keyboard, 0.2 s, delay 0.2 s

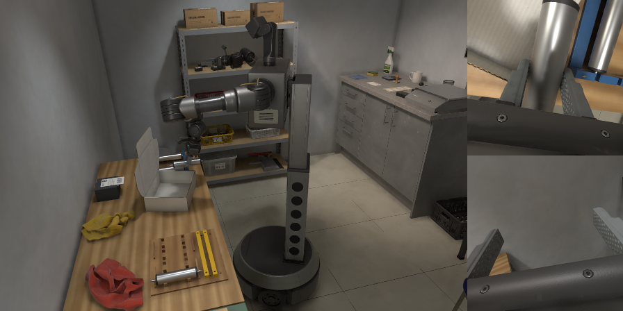R -202 430 2239, -98 7 16, 16 3 99, 110. L -282 833 1607, -36 93 5, -23 -14 96, 37. Base. Camera 964, -2 45 90, 100 4 0

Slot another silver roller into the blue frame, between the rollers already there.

L> a19 f2 w45 x37
